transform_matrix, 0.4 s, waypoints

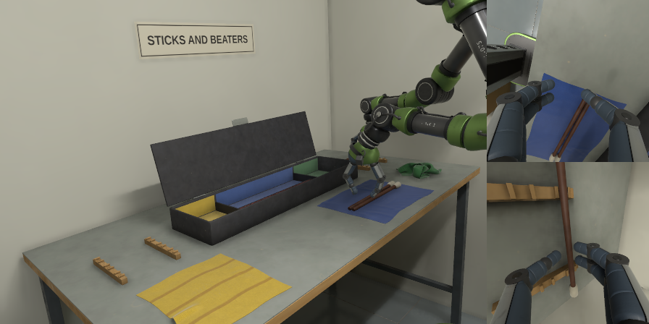R 686 -410 861, 59 0 -81, 81 -1 59, 19, tips 0 -19 145, 12 17 147, -12 18 146. L 300 206 902, 0 0 -100, 97 26 0, 40, tips 0 29 145, 12 -28 146, -12 -28 147. Base. Camera -282 1231 1295, 72 -66 -24, -69 -72 -8
right matrix: 0.007 0.810 0.586 0.686 1.000 -0.005 -0.005 -0.410 -0.001 0.586 -0.810 0.861; gripper: 0.019; thumb: 0.000 -0.019 0.145; index: 0.012 0.017 0.147; middle: -0.012 0.018 0.146
left matrix: -0.258 0.966 -0.002 0.300 0.966 0.258 -0.003 0.206 -0.002 -0.003 -1.000 0.902; gripper: 0.040; thumb: 0.000 0.029 0.145; index: 0.012 -0.028 0.146; middle: -0.012 -0.028 0.147
base: 0.000 0.000 0.000

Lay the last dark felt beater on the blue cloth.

right matrix: 0.007 0.810 0.586 0.711 1.000 -0.005 -0.005 -0.410 -0.001 0.586 -0.810 0.828; gripper: 0.025; thumb: 0.000 -0.022 0.145; index: 0.012 0.020 0.147; middle: -0.012 0.021 0.146
left matrix: -0.258 0.966 -0.002 0.301 0.966 0.258 -0.003 0.206 -0.002 -0.003 -1.000 0.902; gripper: 0.039; index: 0.012 -0.028 0.147
